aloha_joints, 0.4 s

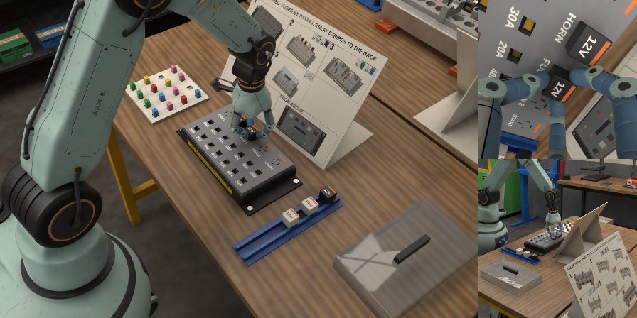R joints 1 23 110 1 37 10, 452 -9 70, 3 0 -100, 98 -21 3, 25, tips 0 -17 145, 20 12 146, -18 10 146. Torso joints 269. Base. Camera -138 -516 861, 48 45 -76, 68 -73 0
[0.022, 0.395, 1.920, 0.012, 0.654, 0.181, 0.18, 0.000, -0.017, 0.145, 0.020, 0.012, 0.146, -0.018, 0.010, 0.146, 0.269, 0.000, 0.000, 0.000]

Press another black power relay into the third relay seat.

[0.022, 0.397, 1.918, 0.012, 0.654, 0.181, 0.26, 0.000, -0.025, 0.145, 0.026, 0.015, 0.147, -0.024, 0.014, 0.147, 0.269, 0.000, 0.000, 0.000]
